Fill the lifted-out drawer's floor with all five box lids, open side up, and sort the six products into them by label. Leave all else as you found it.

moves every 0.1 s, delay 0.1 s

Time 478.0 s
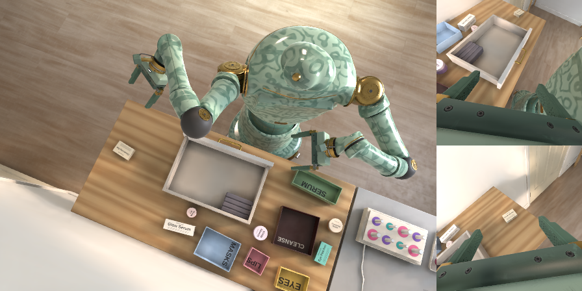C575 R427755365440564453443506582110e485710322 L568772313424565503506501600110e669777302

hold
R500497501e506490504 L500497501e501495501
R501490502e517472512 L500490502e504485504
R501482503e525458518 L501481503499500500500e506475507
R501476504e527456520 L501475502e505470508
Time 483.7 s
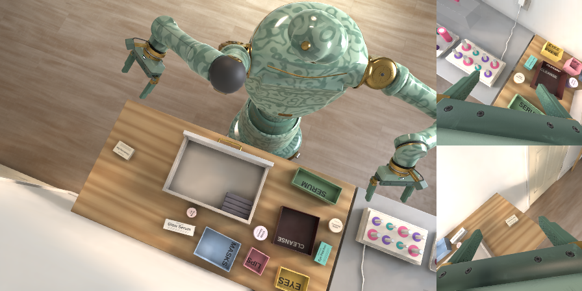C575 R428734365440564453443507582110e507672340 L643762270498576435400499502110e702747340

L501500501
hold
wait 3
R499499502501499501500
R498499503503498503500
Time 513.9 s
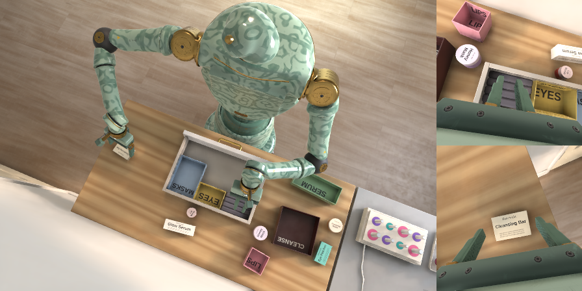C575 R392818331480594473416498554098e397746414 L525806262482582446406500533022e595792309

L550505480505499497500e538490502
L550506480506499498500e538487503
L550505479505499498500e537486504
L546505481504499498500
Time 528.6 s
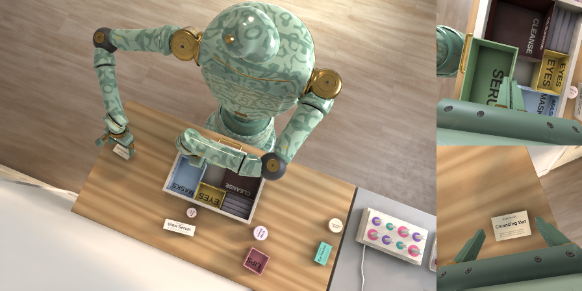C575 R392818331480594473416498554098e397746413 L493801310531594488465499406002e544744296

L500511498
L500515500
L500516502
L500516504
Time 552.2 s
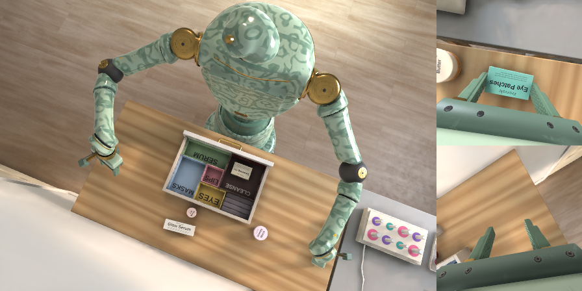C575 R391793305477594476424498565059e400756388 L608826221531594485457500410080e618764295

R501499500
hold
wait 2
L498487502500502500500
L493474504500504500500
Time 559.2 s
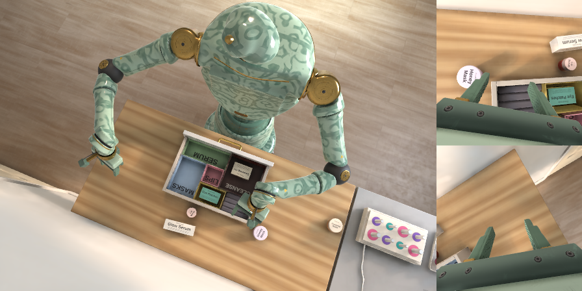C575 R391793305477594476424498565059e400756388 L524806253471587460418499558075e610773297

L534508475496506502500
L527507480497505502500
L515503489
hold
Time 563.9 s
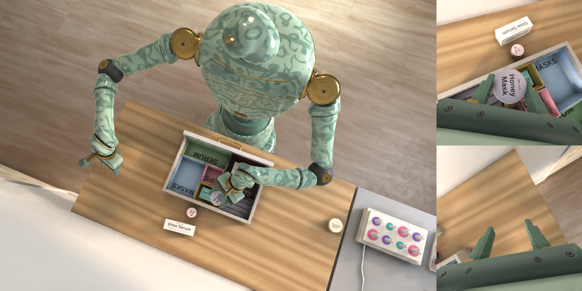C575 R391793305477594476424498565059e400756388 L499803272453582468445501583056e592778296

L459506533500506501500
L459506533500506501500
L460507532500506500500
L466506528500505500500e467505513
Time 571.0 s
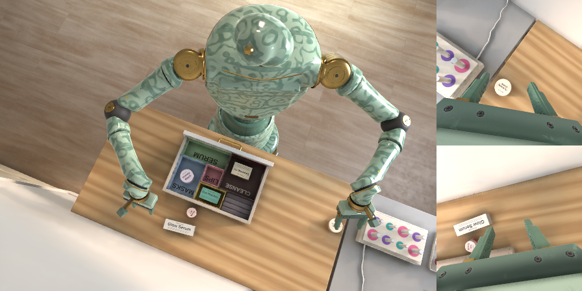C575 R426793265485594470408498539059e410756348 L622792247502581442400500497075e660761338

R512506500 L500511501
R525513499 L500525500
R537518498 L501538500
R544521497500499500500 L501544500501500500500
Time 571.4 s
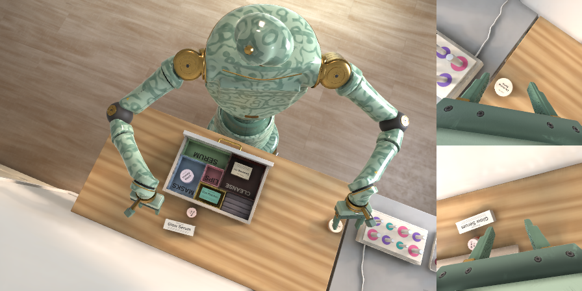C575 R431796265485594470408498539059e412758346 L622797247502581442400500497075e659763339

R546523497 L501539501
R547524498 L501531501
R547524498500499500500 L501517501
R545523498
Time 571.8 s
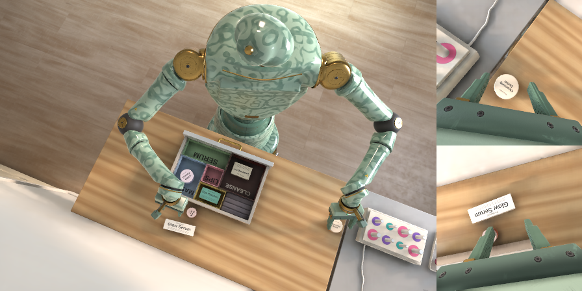C575 R453807263485594470408497538059e420765339 L622815247502582443400500497075e657769341

R539520499
R531515499
R517508500
R505502500
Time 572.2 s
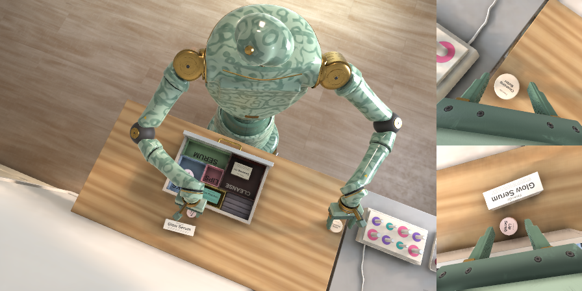C575 R468816262484594470407497538059e430771333 L622816247502582443400500497075e657769341

hold
R500499500
R500501501
R499512500
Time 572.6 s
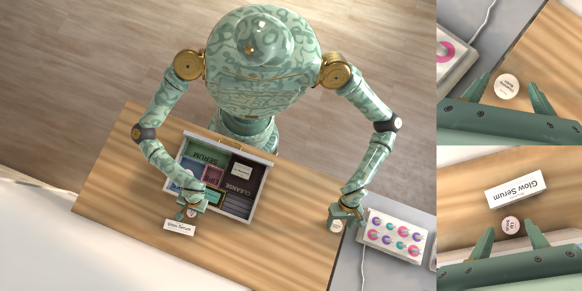C575 R469816262484594470407497538059e431772332 L622816247502582443400500497075e657769341

R499522499500499499500
R499520500
R499513501500500500500
R500506501
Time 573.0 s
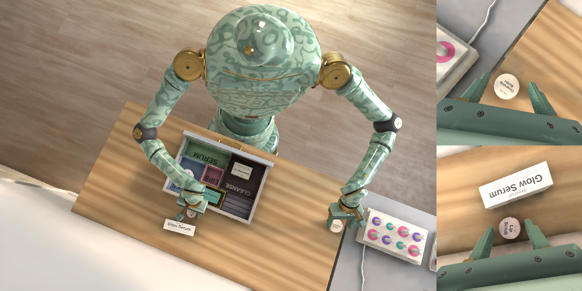C575 R468823262486594470407498537059e431774334 L622816247502582443400500497075e657769341

hold
hold
R499499500500500500477
hold
hold
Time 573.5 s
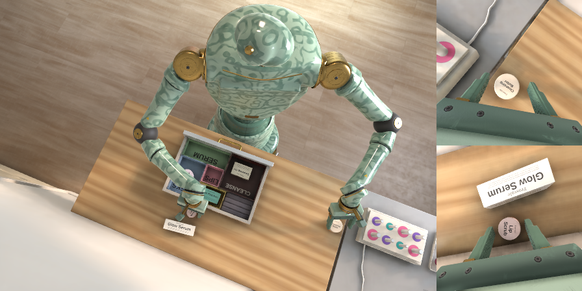C575 R468825262485594470407497537053e432775334 L622816247502582443400500497075e657769341

hold
hold
R500500501500500500495
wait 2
R500485500
R500470500
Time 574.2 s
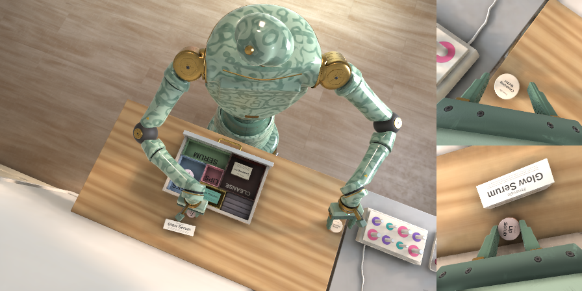C575 R468824262485594470407497537039e431775334 L622816247502582443400500497075e657769341

R501456501
R504452506
R512467521
R521486537
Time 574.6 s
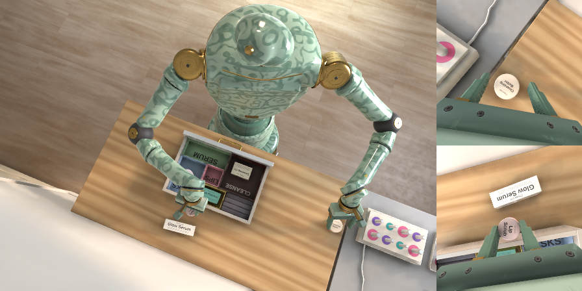C575 R470806264485594469407498537039e429768331 L622816247502582443400500497075e657769341

R527498545
R528503548e500504502
R528505549e503505500
R528505547
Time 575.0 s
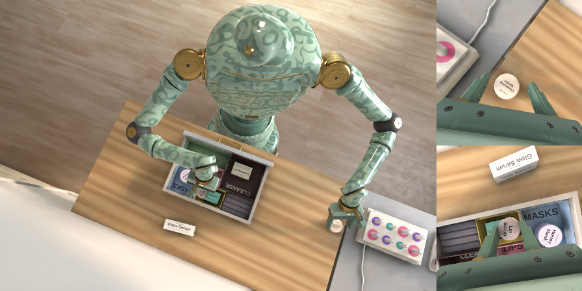C575 R481805282485594469407498537039e427767332 L622816247502582443400500497075e657769341

R525504542
R519503534
R511502519
R504501507
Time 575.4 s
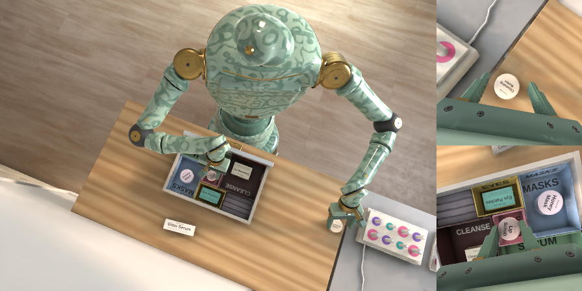C575 R491807298485594468407498537039e430767330 L622816247502582443400500497075e657769341

R501500502500500500500
hold
hold
R499508500
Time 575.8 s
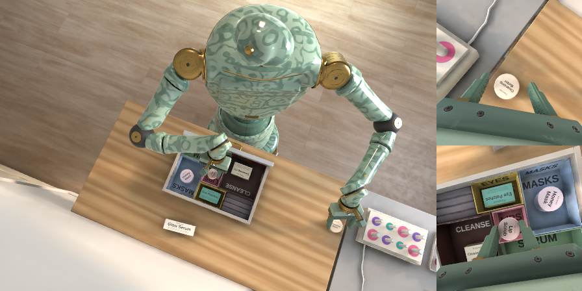C575 R491807299485594468407498537039e430767329 L622816247502582443400500497075e657769341

R498517499
R498521500
R499520500
R500519501e502516511
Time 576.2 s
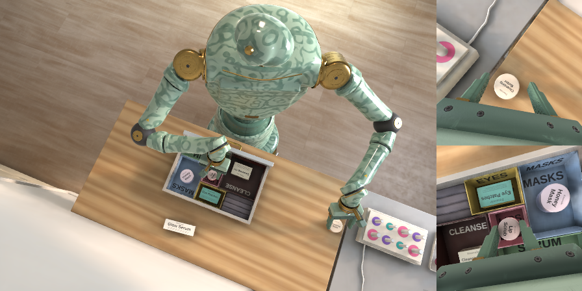C575 R490814298485594469407497537039e430771332 L622816247502582443400500497075e657769341

R500518501
R500513501
R500507500
R500503500
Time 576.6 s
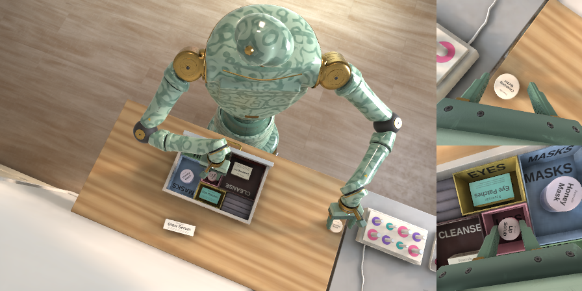C575 R490821298485594469407497537039e431777336 L622816247502582443400500497075e657769341

R500501501500501500510
R500500501500501500506
hold
hold
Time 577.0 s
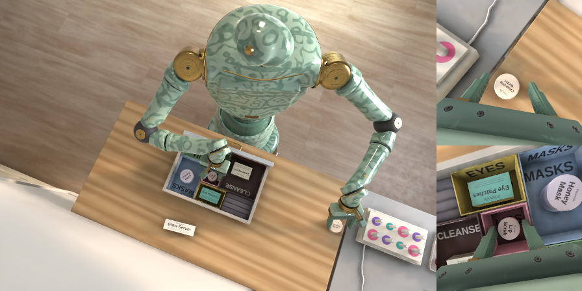C575 R490822298484594469407497538045e431778336 L622816247502582443400500497075e657769341

hold
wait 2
R500485500 L500510500500499500500
R500470500 L499520500
R498461496500503500500 L500524501
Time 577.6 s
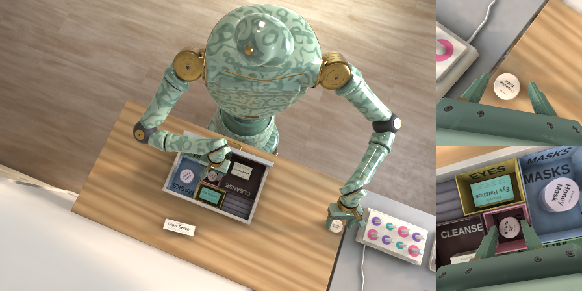C575 R490819298484594469407497538045e431776335 L622817247502582443400500496075e657770341

R494458491501506501500 L500522501
R489465484501512501500 L500517500
R485479479500517500500 L500508500499500499477
R483491476500518500500 L500503501
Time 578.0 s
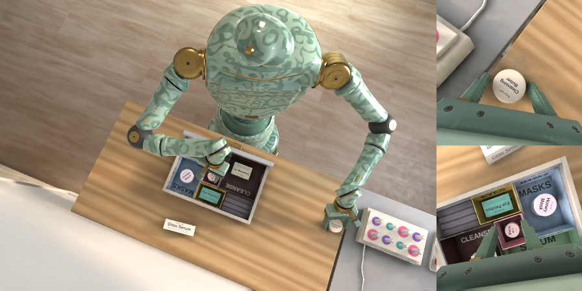C575 R487802293480594471413497550045e430763327 L622827247503582443400501496075e655774341

R483499476500519500500 L500500501500500500500
R484504476500519500500
R485506477500519500513e505502497 L500500500
R485507479499518500500 L500500500500500500495
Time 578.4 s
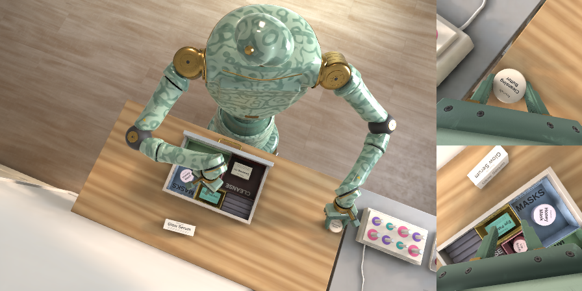C575 R480801283473594478431497572045e430758325 L622828247503582443400501496055e655774342

R486507480499518500500
R486507480499519500500
R486507479500519500500
R486507479500518501500
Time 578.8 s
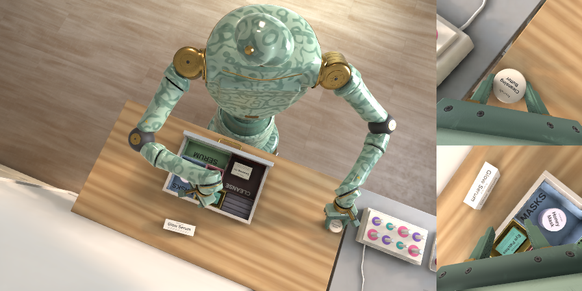C575 R473805274468593485455498589058e433759323 L622828247503582442400501496055e655774342

R487506480499518501500
R487506480499518500500
R486507480499519500500
R486507479500519500500
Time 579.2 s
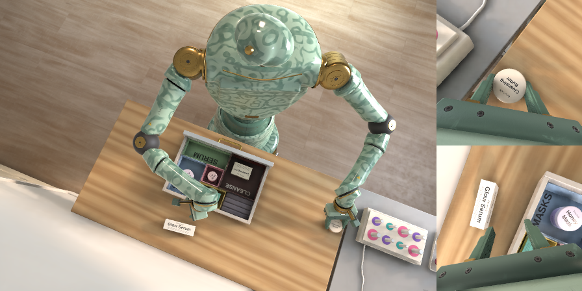C575 R468807266464593494477498597058e437758320 L622828247503582442400501496055e655774342

R485507478500518500500
R485507476499518500500
R485507475499518500500
R485508475499516500500
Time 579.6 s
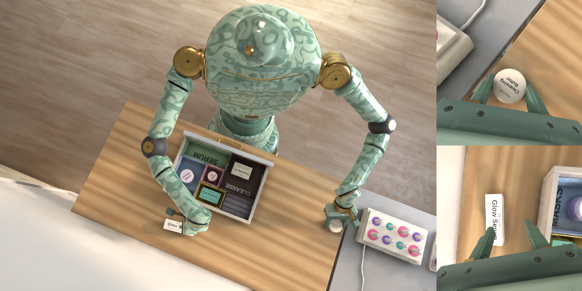C575 R461811256464593504506498600058e444758316 L622828247503582442400501496055e655774342

R486508477499514500500
R492504486499509500500
R497500495
hold
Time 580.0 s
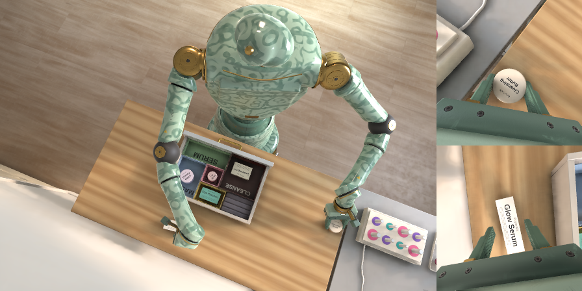C575 R456814248466593511528498596058e456756311 L622828247503582442400501496055e655774342

hold
L495487502500501500500
L488475505500502500500
L475470510500504500500
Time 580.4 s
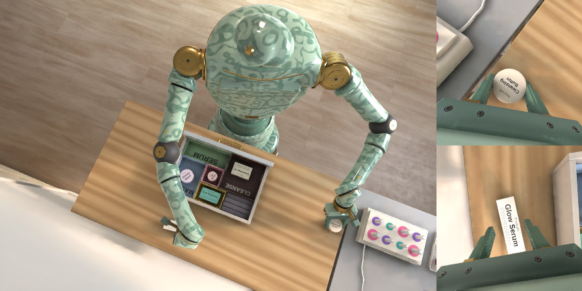C575 R456814247466593511527499596058e455756311 L621824247503582442400501497055e655773342

L461474516500505500500
L454482519500505500500
L451488520500505500500
L450490520500506500500
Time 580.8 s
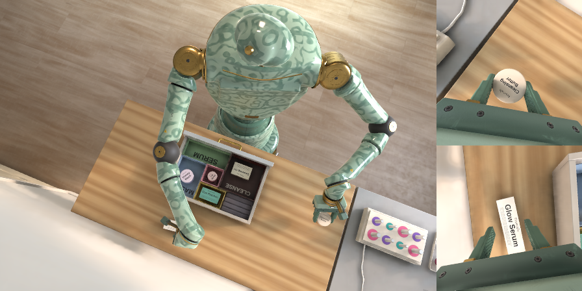C575 R455814248466593511527499596058e455756311 L604815254499582442400501504055e654772339

L450491520501507500500
L449491521501507501500e477515488
L450491521500506501500
L449491521500506500500
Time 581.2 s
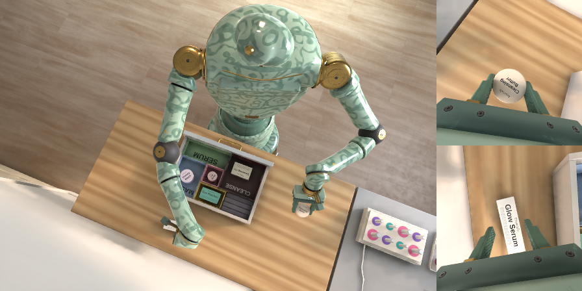C575 R455814248466593510527499596058e455756311 L585812261494582443401501513055e646778334

L450491520500507500500
L450491520500507500500
L450491521500506500500
L450492521500506501500
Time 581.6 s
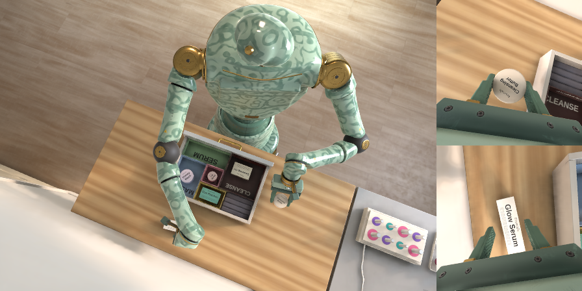C575 R456814248466593511527499596058e456756311 L562808270488582444402501522055e633783327

L450492521500506501500e459510489
L450495521500506500500e456510492
L452499520500505500500
L460506517500504501500
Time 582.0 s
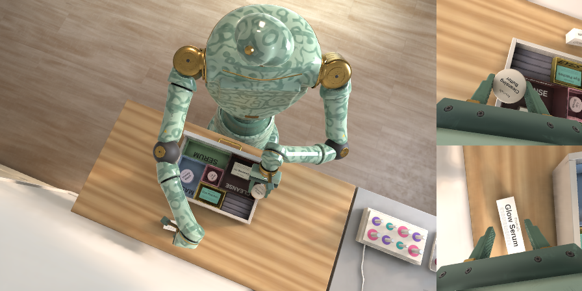C575 R455814248466593510527499596058e456756311 L538806280483582446405501531055e615787322

L471512513500503501500
L485510507
L495503503500501500500
hold
